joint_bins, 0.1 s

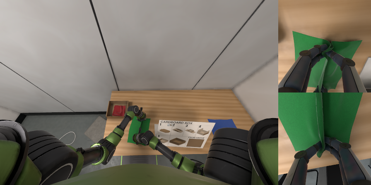R joints -52 -24 102 27 -45 137, 218 7 24, 0 -1 -100, -15 -99 1, 0, tips 0 -10 146, 12 3 147, -12 4 147. L joints -27 2 78 40 -71 98, 407 -21 23, -1 1 -100, -15 -99 -1, 0, tips 0 10 146, 12 -1 147, -12 -2 147. Torso joints 756. Base. Camera 104 -1 970, 56 0 -83, -1 -100 0

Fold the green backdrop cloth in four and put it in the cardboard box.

128 126 137 125 123 133 1 128 128 128 128 128 128 128 128 128 128 126 137 127 122 131 0 128 128 128 128 128 128 128 128 128 128 128 128 128
